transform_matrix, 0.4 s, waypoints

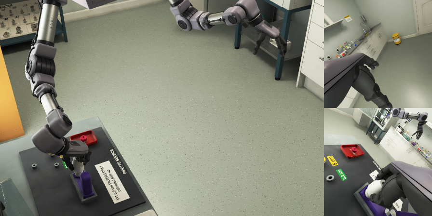R 420 -458 875, 0 0 -100, -9 100 0, 32, tips 16 23 124, 23 70 125, 5 69 125, -12 43 55, -28 40 51. L 577 429 1061, 13 -4 -99, -86 -50 -9, 96, tips 15 12 123, 26 -105 124, 5 -106 125, -16 -106 122, -40 -102 103. Base. Camera 1515 -968 1990, -61 52 -60, 66 75 -2
right matrix: -0.996 -0.086 0.000 0.420 -0.086 0.996 0.000 -0.458 0.000 0.000 -1.000 0.875; gripper: 0.032; thumb: 0.016 0.023 0.124; index: 0.023 0.070 0.125; middle: 0.005 0.069 0.125; ring: -0.012 0.043 0.055; little: -0.028 0.040 0.051
left matrix: 0.492 -0.861 0.128 0.577 -0.866 -0.500 -0.036 0.429 0.095 -0.093 -0.991 1.061; gripper: 0.096; thumb: 0.015 0.012 0.123; index: 0.026 -0.105 0.124; middle: 0.005 -0.106 0.125; ring: -0.016 -0.106 0.122; little: -0.040 -0.102 0.103
base: 0.000 0.000 0.000

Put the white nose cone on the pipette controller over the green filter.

right matrix: -0.997 -0.083 0.000 0.420 -0.083 0.997 -0.002 -0.458 0.000 -0.002 -1.000 0.865; gripper: 0.018; thumb: 0.021 0.065 0.106; index: 0.021 0.047 0.117; middle: 0.005 0.048 0.116; ring: -0.012 0.042 0.056
left matrix: 0.492 -0.861 0.128 0.576 -0.866 -0.500 -0.036 0.429 0.095 -0.093 -0.991 1.060
